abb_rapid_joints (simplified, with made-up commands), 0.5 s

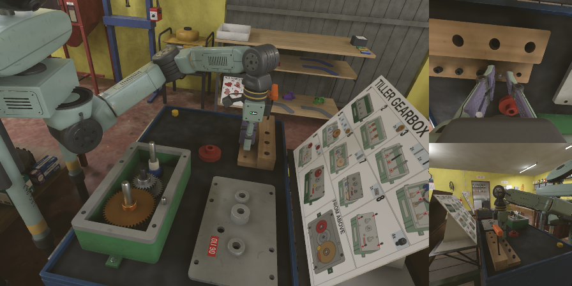R joints -46 109 74 92 70 105 138, 725 -31 43, 0 0 -100, -16 -99 0, 22. Torso joints 600. Base. Camera 558 -651 480, 9 81 -58, 100 -7 6
MoveAbsJ [-45.8,109.1,73.8,91.9,69.6,104.8,137.8], v10, fine, tool0;
g_MoveTo 22.1;
Set_torso [600.3];
Set_base [0.0,0.0,0.0];

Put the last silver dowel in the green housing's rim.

MoveAbsJ [-45.9,108.8,74.0,92.3,69.7,104.5,137.2], v10, fine, tool0;
g_MoveTo 7.1;
Set_base [0.0,0.1,0.0];
